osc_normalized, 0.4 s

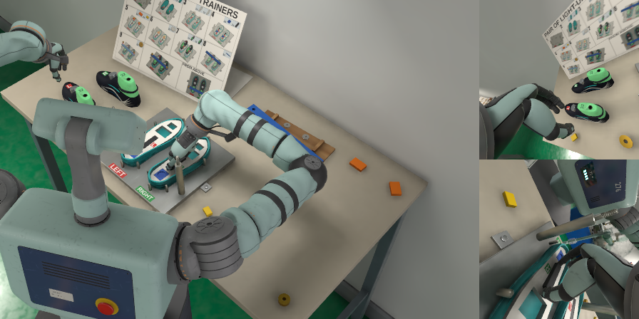R 435 -37 50, 17 30 -94, -87 50 0, 31, tips 12 10 105, 13 70 106, 6 38 52. L 521 298 212, -1 0 -100, -98 -20 1, 31, tips 13 -18 104, 18 -61 105, 3 -61 105. Base. Camera -444 -414 1195, 62 15 -77, 24 -97 1

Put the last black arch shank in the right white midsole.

[0.000, 0.001, -0.006, 0.000, 0.000, 0.000, 0.19, -0.006, -0.082, 0.007, -0.008, 0.080, 0.001, 0.000, 0.000, 0.000, 0.000, 0.000, 0.000, 0.000, 0.000, 0.000, 0.24, 0.000, 0.000, 0.000, 0.000, 0.000, 0.000, 0.000, 0.000, 0.000, 0.000, 0.000, 0.000]
